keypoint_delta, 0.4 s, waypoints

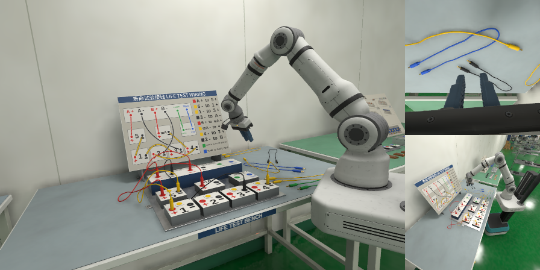R 222 264 1199, 43 86 25, -53 2 85, 23. Base. Camera 421, -1 19 98, 100 7 0

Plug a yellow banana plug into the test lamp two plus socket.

R513522525495477579469477554 B500500500
